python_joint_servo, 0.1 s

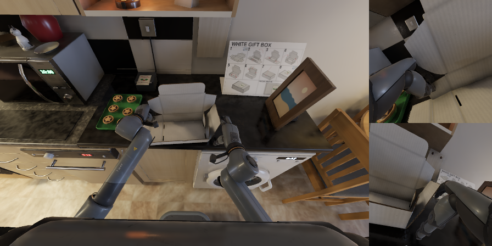R joints -25 21 -30 125 -44 -32 71, 476 -147 73, 58 20 -79, 81 -18 55, 96, tips 17 -11 122, 29 105 124, 6 105 124, -13 40 67. L joints -2 19 -23 115 -10 -52 48, 573 168 56, 36 -21 -91, -93 -18 -33, 0, tips 17 -40 123, 24 -54 125, 6 -53 124, -14 -43 56. Torso joints 756. Base. Head 1 52. Camera 123 1 590, 61 1 -79, 1 -100 0
right.servo_j([-0.438, 0.375, -0.516, 2.181, -0.777, -0.563, 1.238])
right.gripper.move(0.096)
right.move_thumb(0.017, -0.011, 0.122)
right.move_index(0.029, 0.105, 0.124)
right.move_middle(0.006, 0.105, 0.124)
right.move_ring(-0.013, 0.040, 0.067)
left.servo_j([-0.040, 0.326, -0.396, 2.008, -0.167, -0.912, 0.837])
left.gripper.move(0.000)
left.move_thumb(0.017, -0.040, 0.123)
left.move_index(0.024, -0.054, 0.125)
left.move_middle(0.006, -0.053, 0.124)
left.move_ring(-0.014, -0.043, 0.056)
torso.move(0.756)
base.move(0.000, 0.000, 0.000)
head.move(0.014, 0.914)

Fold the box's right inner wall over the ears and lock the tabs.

right.servo_j([-0.467, 0.240, -0.568, 2.135, -1.034, -0.616, 1.306])
right.move_thumb(0.017, -0.011, 0.123)
right.move_index(0.029, 0.104, 0.124)
left.servo_j([-0.035, 0.321, -0.404, 1.996, -0.181, -0.914, 0.836])
left.move_thumb(0.021, -0.068, 0.110)
left.move_index(0.022, -0.031, 0.113)
left.move_middle(0.006, -0.041, 0.118)
left.move_ring(-0.013, -0.043, 0.056)
torso.move(0.755)
